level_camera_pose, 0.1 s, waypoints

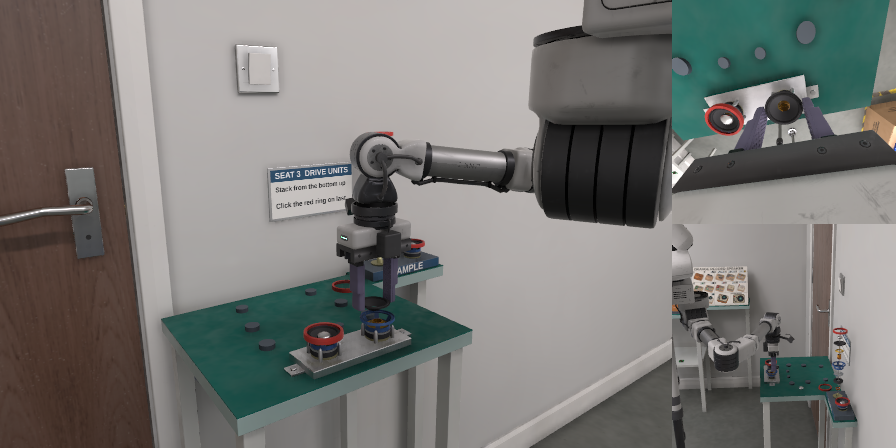R 55 281 712, 0 100 1, 83 0 56, 50. Base. Camera 354, 0 22 98, 100 2 0
R514570428500600501583500556050 B500500500

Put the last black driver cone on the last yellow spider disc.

R515573426500600500583500556048
